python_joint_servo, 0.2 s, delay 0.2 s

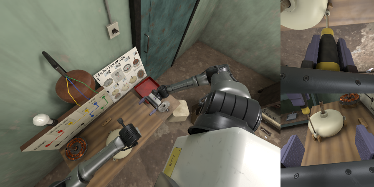R joints -17 62 -33 106 -20 46 -133, 277 -253 1000, 26 96 -9, 96 -26 0, 94. L joints 54 8 -98 118 -127 96 80, 249 -56 1019, 0 1 -100, -50 -87 -1, 29. Torso joints 546. Base. Camera 193 -52 1674, 23 -37 -90, -85 -53 0
right.servo_j([-0.297, 1.076, -0.569, 1.855, -0.341, 0.798, -2.320])
right.gripper.move(0.094)
left.servo_j([0.936, 0.141, -1.712, 2.056, -2.224, 1.680, 1.405])
left.gripper.move(0.029)
torso.move(0.546)
base.move(0.000, 0.000, 0.000)

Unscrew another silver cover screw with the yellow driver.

right.servo_j([-0.297, 1.077, -0.569, 1.855, -0.340, 0.798, -2.319])
left.servo_j([0.894, 0.149, -1.676, 2.062, -2.259, 1.714, 1.571])
left.gripper.move(0.000)
